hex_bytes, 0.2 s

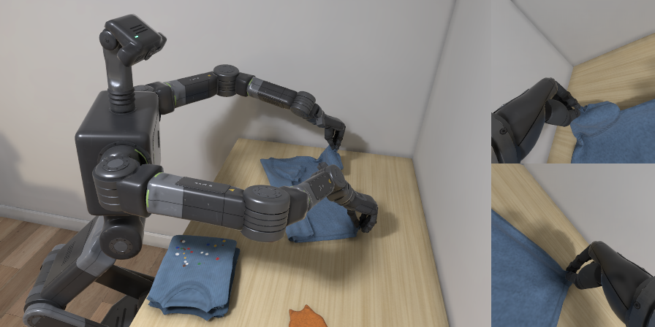R 338 751 842, 12 99 2, 98 -12 14, 0, tips 16 38 125, 21 52 126, 8 51 126, -13 47 122, -28 49 110. L 328 683 1195, 17 98 5, -96 17 -24, 0, tips 15 -38 124, 21 -50 126, 3 -46 124, -13 -47 122, -27 -49 109. Base. Camera 791, 0 54 84, 100 1 0

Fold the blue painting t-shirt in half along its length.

7FC7E37DC7D67FC800FFF8008008008008008008008008008008008008008008007EF8587AA81880F829FFF800800800800800800800800800800800800800800800800800800
